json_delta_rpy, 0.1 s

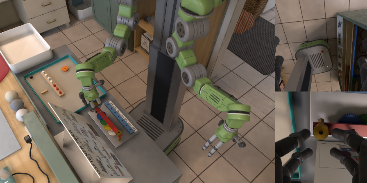R 493 -52 94, 0 0 -100, 7 100 0, 32, tips 18 -24 147, 18 24 146, -18 23 146, -18 -23 146. L 246 555 125, 0 0 -100, 96 -29 0, 126, tips 18 74 147, 18 -74 147, -18 -74 147, -18 74 147. Base. Camera 905 618 1135, -48 -42 -77, -68 73 2

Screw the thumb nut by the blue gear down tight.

{"right": {"position": {"x": -0.9, "y": 3.5, "z": 0.2}, "rotation": {"roll": 0.0, "pitch": -0.2, "yaw": 11.7}}}
